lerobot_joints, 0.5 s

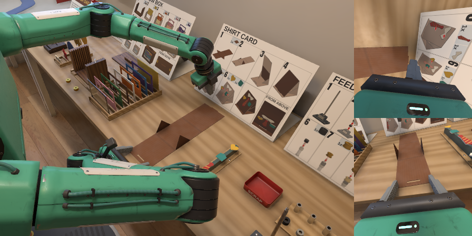R joints 68 11 -129 124 -10 -100 -62, 410 17 16, 85 23 -47, 26 -96 0, 85. L joints 80 23 -92 69 67 -72 -31, 771 151 84, 30 7 -95, 94 14 31, 0. Torso joints 607. Base. Camera 266 -572 751, 33 65 -68, 90 -44 1
{"right_j1.pos": 68.5, "right_j2.pos": 11.1, "right_j3.pos": -128.9, "right_j4.pos": 123.9, "right_j5.pos": -9.5, "right_j6.pos": -99.7, "right_j7.pos": -61.9, "right_grip.pos": 77, "left_j1.pos": 80.0, "left_j2.pos": 23.2, "left_j3.pos": -91.7, "left_j4.pos": 69.1, "left_j5.pos": 67.0, "left_j6.pos": -72.5, "left_j7.pos": -30.8, "left_grip.pos": 0, "t1.pos": 606.5, "forward.pos": 0.0, "left.pos": 0.0, "turn_left.pos": 0.0}

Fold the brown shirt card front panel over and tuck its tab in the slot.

{"right_j1.pos": 68.2, "right_j2.pos": 11.4, "right_j3.pos": -128.8, "right_j4.pos": 123.0, "right_j5.pos": -8.0, "right_j6.pos": -97.8, "right_j7.pos": -61.9, "right_grip.pos": 77, "left_j1.pos": 78.1, "left_j2.pos": 21.4, "left_j3.pos": -91.6, "left_j4.pos": 64.2, "left_j5.pos": 64.4, "left_j6.pos": -70.4, "left_j7.pos": -26.3, "left_grip.pos": 0, "t1.pos": 605.4, "forward.pos": 0.0, "left.pos": 0.0, "turn_left.pos": 0.0}
